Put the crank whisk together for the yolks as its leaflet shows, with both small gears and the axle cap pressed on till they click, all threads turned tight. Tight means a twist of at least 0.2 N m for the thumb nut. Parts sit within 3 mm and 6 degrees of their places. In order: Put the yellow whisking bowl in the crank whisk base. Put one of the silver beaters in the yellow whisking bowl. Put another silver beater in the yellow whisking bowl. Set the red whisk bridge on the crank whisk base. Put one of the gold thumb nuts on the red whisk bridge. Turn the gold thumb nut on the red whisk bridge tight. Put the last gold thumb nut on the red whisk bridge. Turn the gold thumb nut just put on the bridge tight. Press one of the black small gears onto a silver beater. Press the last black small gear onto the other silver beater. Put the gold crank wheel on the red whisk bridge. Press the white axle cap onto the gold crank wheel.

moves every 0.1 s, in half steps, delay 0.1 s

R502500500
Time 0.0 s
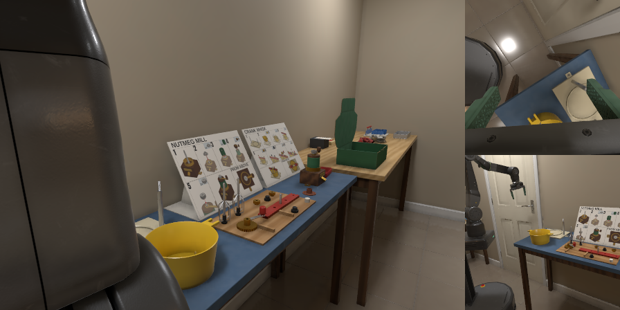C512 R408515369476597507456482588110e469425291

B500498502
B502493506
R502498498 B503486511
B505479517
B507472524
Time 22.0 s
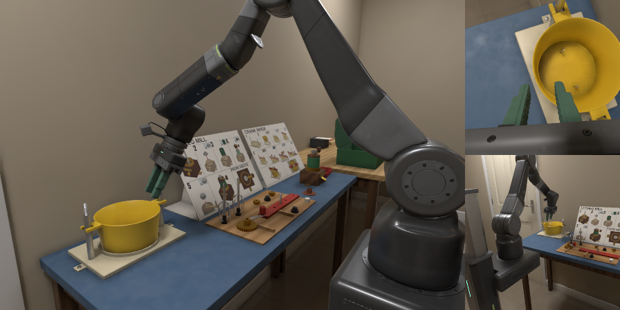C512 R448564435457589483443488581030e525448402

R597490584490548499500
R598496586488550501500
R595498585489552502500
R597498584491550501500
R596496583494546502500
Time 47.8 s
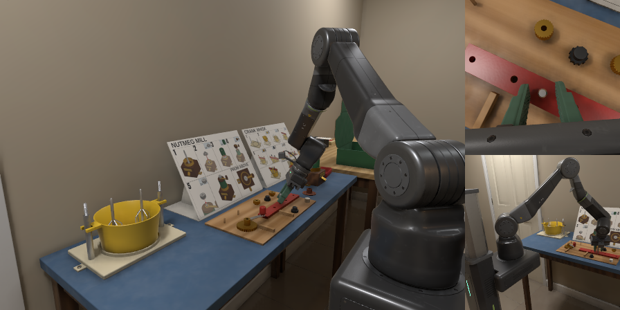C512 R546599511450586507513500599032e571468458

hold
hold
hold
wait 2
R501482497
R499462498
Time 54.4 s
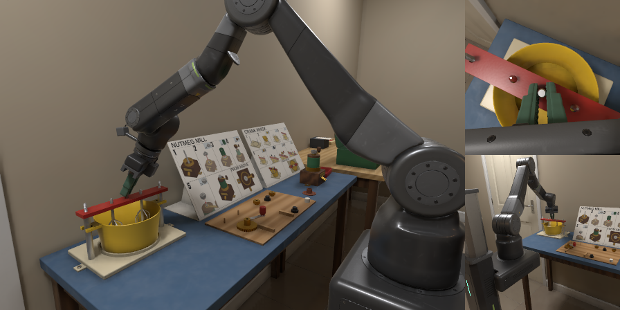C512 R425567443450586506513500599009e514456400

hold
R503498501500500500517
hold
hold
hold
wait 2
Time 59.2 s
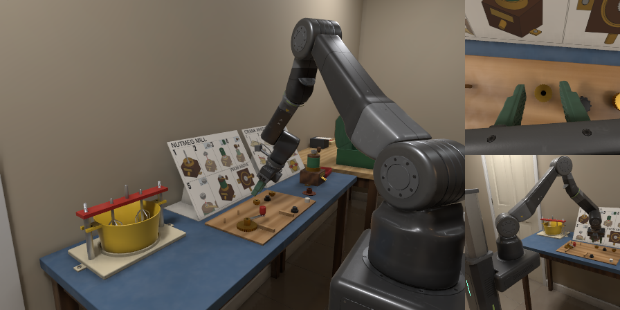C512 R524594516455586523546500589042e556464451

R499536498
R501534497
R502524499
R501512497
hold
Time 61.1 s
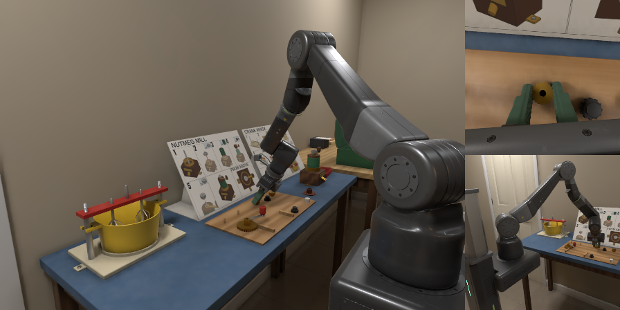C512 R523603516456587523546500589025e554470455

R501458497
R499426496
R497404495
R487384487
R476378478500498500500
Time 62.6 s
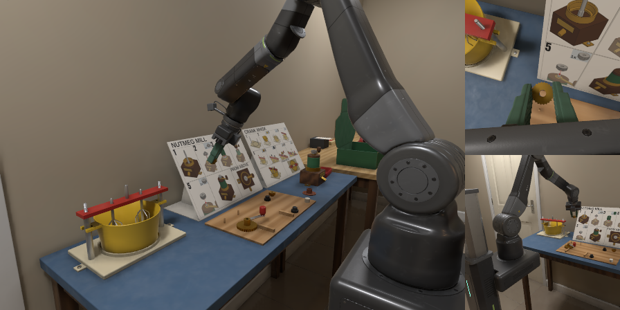C512 R481553481453587514528500596025e547440414

R399494413501488502500
R399496413498488501500
R400498415498488501500
R400498415500488500500
R402498414501488502500
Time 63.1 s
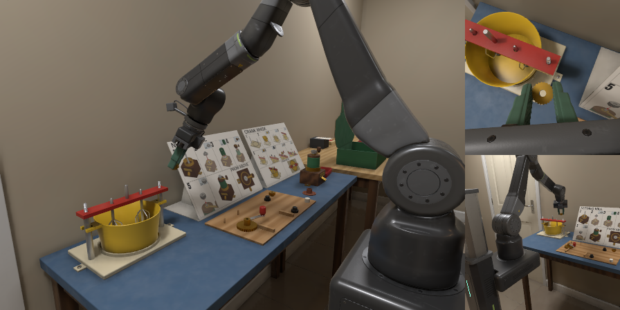C512 R453552458451587508517500599025e536442404

R402498414499486503500
R400500415498486501500
R400500415500486500500
R400502415501486502500
R404506417499486503500
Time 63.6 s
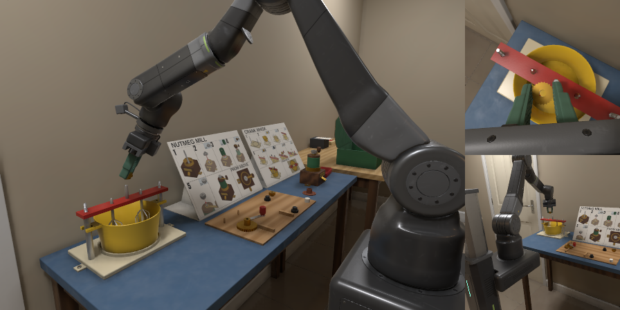C512 R426552436451587502504500600025e522448396

R415516427498488501500
R431526440498490501500
R458534463
R483532485501498502500
R498518497
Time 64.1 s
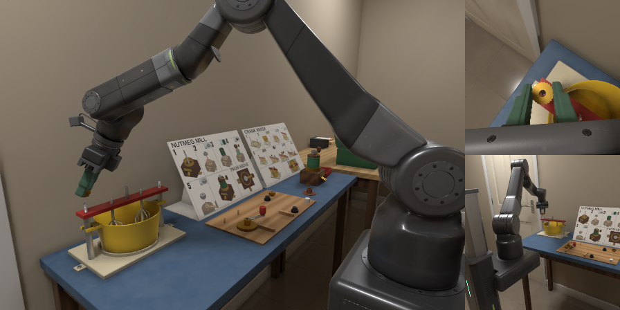C512 R407559420451587498496500600025e509457389

hold
hold
R503498501
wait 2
R504498502
R505498504
hold
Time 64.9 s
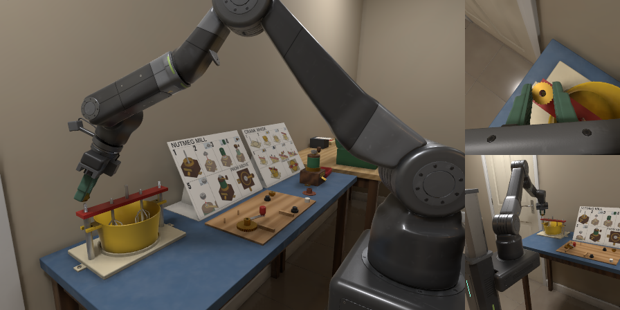C512 R407561420450587498496500600025e508459389

hold
hold
R504498499
R504500499
R504504499
R503508501
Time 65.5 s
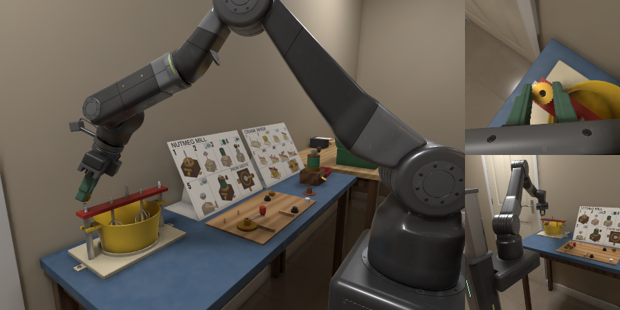C512 R407561420450587498496500600025e508459389

R503510501
R503510501498500501500
R503508501
R503510501
R504510499
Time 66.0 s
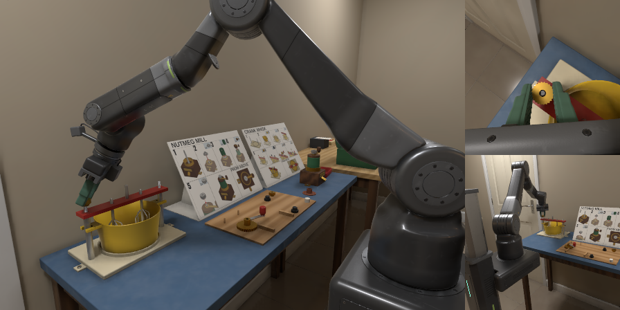C512 R407564420450586497496501600025e507460390

R504510499
R503510501
R504506502
hold
hold
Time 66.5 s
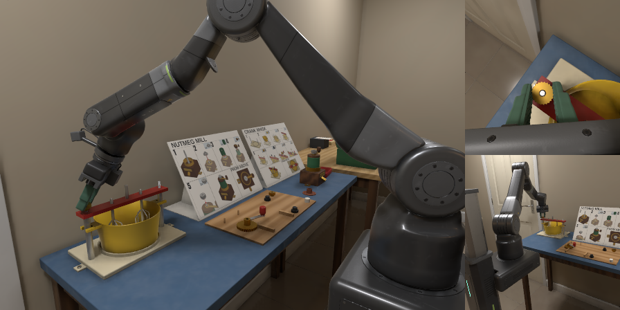C512 R407567420450587497496501600025e506461390

R506498501500500500510
R506498501500500500507
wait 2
R503498501501492494500
R502500499506460479500
R503502498510428464500
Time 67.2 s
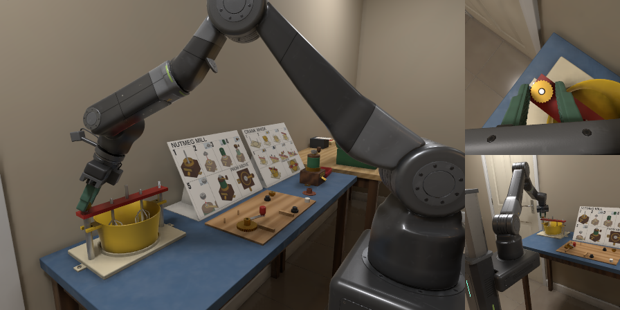C512 R408567420453588495490500599032e505462391

R506500498514414457500
R507500500523410458500
R507500500531410463500
R507500503531410470500
R504500502522400486500
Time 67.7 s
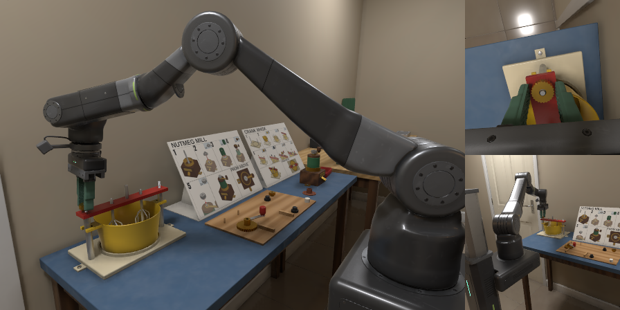C512 R409568420495600495421500562032e494477391

R504500502508388497500
R506498501502384499500
R503498501500382500500
R502498499500382500500
R503498501500382500500
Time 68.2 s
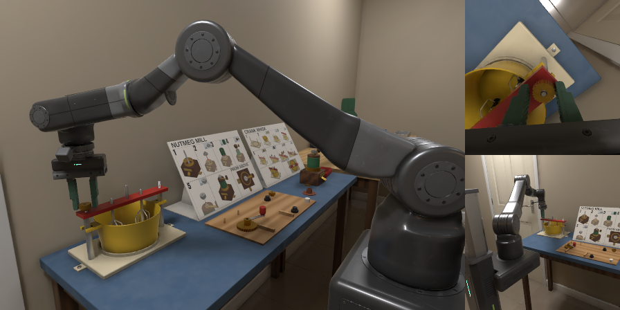C512 R409568420501600500407501463032e491481389

R503498501500382500500
R503498501500382500500
R503498501500382500500
R503498501500382500500
R503498501500382500500
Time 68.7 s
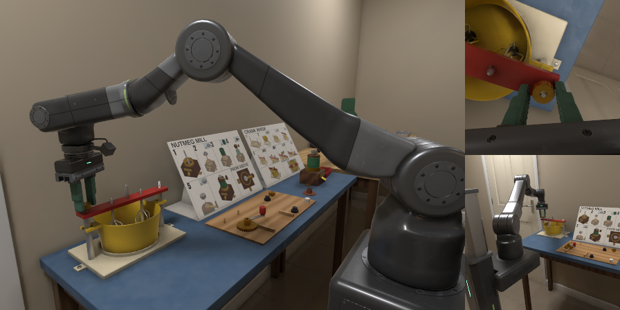C512 R409568420500600501490501401032e491480389

R503498501500382500500
R503498501500382500500
R503498501500382500500
R503498501500382500500
R503498501500384500500
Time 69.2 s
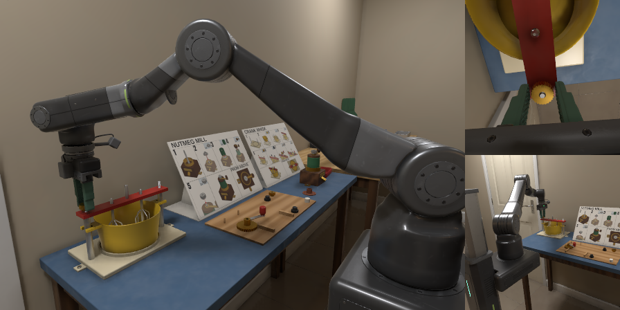C512 R409568420500600500584500445032e492480389

R503498501500384500500
R502498499500382500500
R502498499498382501500
R503498501498382501500
R504496502500382500500
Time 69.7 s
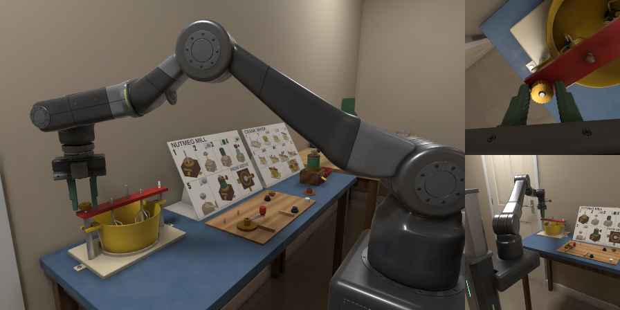C512 R409568420500600499587501549032e491480389

R503496501500392500468
R502498499500434500500
hold
hold
hold
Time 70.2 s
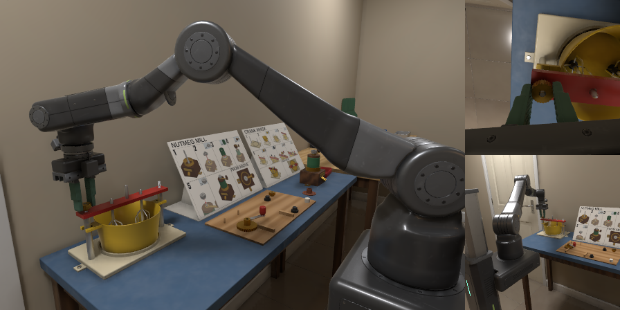C512 R408568420500600500543500590025e491481389

hold
R504498502501512502500
R504498502501554502500
R504498502500596500500
R504498502500616500500
R504498502500622500500
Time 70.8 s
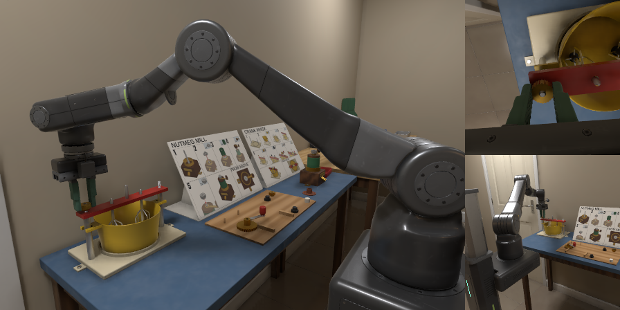C512 R408568420500600500572500569025e491481389

R504498502500622500500
R504498502500622500500
R504498502500620500500
R504498502500620500500
R504498502500622500500
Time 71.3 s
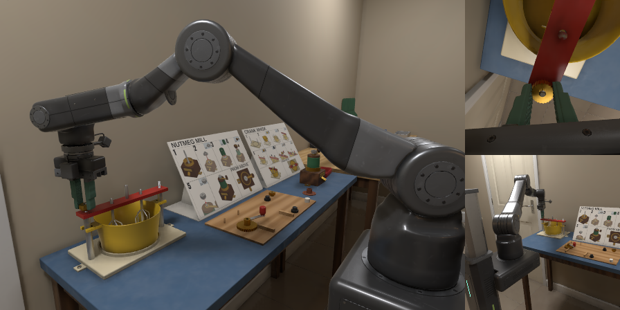C512 R408568420500600500594500466025e491480389

R504498502500622500500
R506498501500622500500
R506498501500622500500
R506498501500622500500
R506498501502620499500
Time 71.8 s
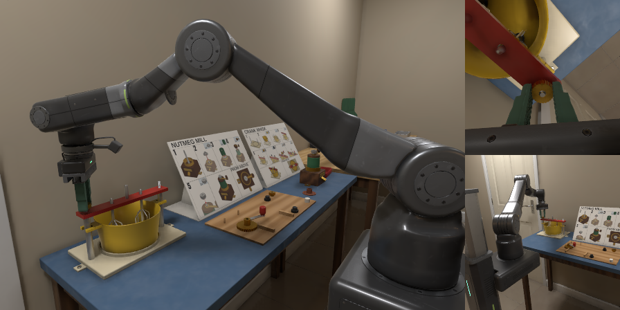C512 R408568420500600500512500401025e492480389

R506498501500620500500
R506498501500622500500
R506498501499622498500
R506498501499622498500
R506498501500622500500
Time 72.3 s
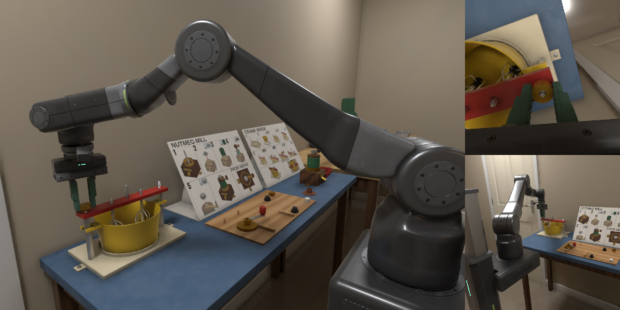C512 R408568420500600500417500445025e491481389

R506498501500622500500
R506498501499620498500
R506498501500620500500
R506498501500622500500
R506498501499622498500
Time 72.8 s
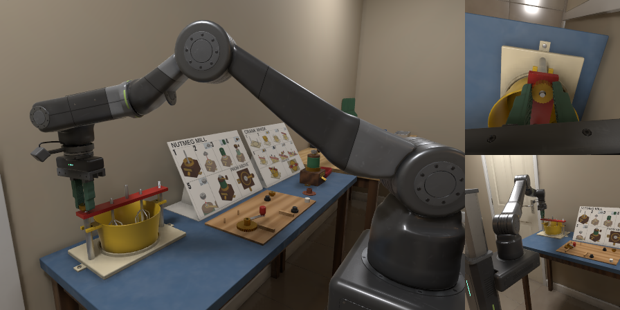C512 R408568420500600500413500550025e491481389

R506498501499622498500
R506498501500610500510
R506498501500568500507
hold
hold
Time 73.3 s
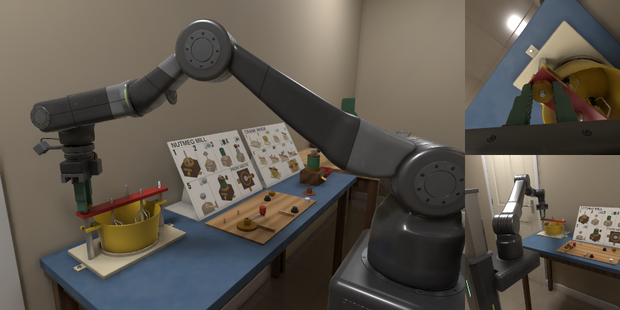C512 R408569420499600500490500599025e492480389

hold
hold
hold
hold
hold
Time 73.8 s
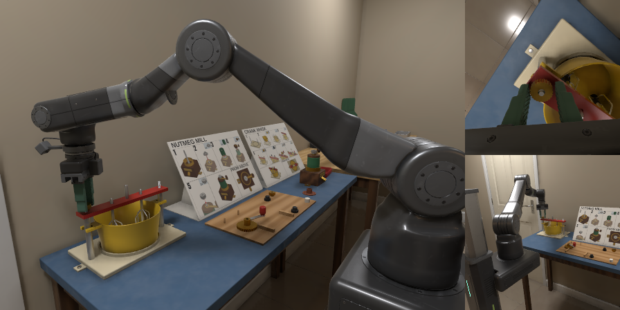C512 R409569420500600500492500600032e492480389

hold
R503498501500452500500
R503498501500402500500
R503498501500382500500
R503498501500380500500
R503498501500380500500
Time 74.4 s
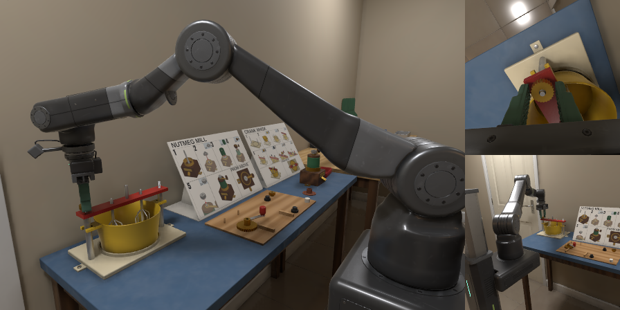C512 R409569420500600500439500580032e491481389

R503498501500380500500
R503498501500380500500
R503498501500380500500
R503496501500382500500
R503496501500382500500
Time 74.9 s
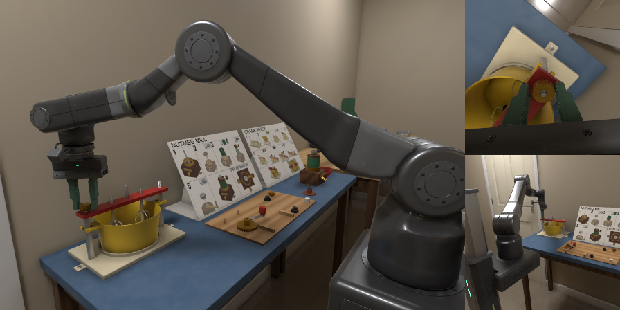C512 R409569420501600500402501481032e491481389

R503498501500380500500
R503498501500380500500
R503498501500380500500
R503498501500380500500
R503498501500380500500
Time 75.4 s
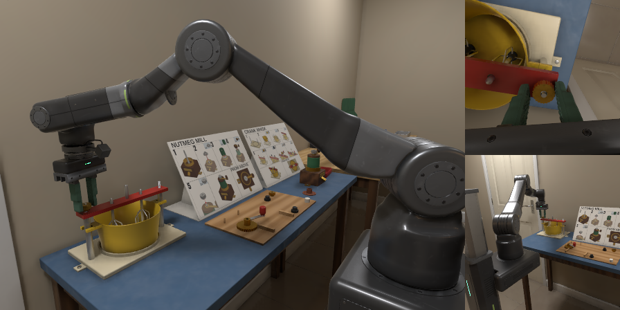C512 R409568420500600501473501404032e491480389

R503498501500382500500
R503498501500382500500
R502498499500380500500
R502498499500380500500
R503498501500380500500
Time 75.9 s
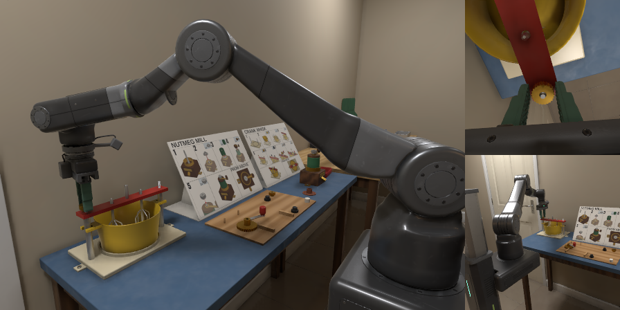C512 R409569420500600500574500433032e491480389

R503498501500380500500
R503498501500380500500
R504498499500380500500
R504498499498380501500
R503496501498382501500
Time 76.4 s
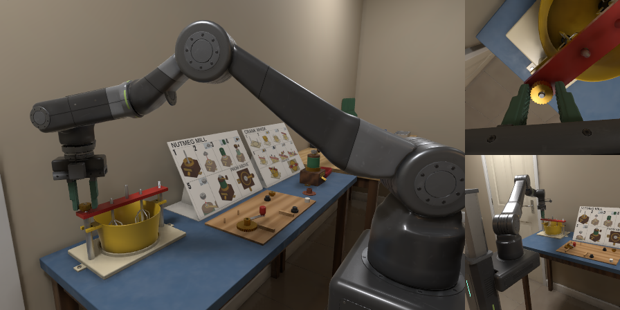C512 R409569420500600500593500536032e491481389

R503496501501390502468
R503498501501430502500
R502498499500474500500
hold
hold
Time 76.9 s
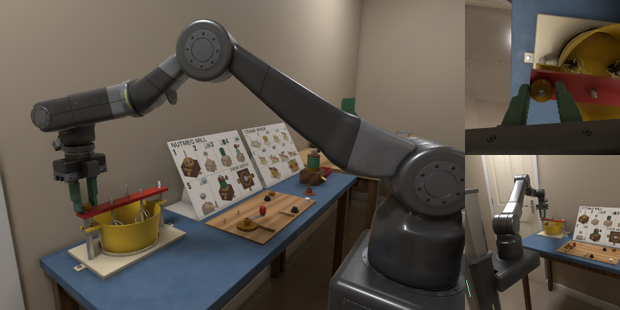C512 R409568420500600500543500590032e491480389

hold
R504498502500508500500
R504498502500548500500
R504498502500594500500
R504498502500616500500
